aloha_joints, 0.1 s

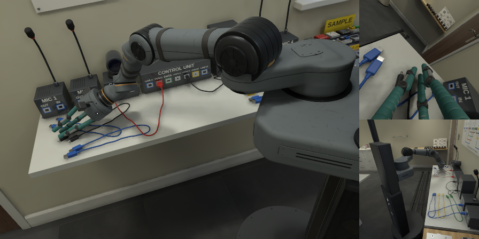R joints -32 48 92 53 -62 -57 143, 828 129 792, 69 56 -45, 34 29 89, 23. Torso joints 763. Base. Camera 85 592 1389, 38 -68 -63, -91 -40 -11
[-0.566, 0.843, 1.607, 0.925, -1.088, -0.991, 2.502, 0.18, 0.763, 0.000, 0.000, 0.000]

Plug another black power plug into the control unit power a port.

[-0.553, 0.791, 1.618, 0.891, -1.080, -0.957, 2.513, 0.18, 0.762, 0.000, 0.000, 0.000]
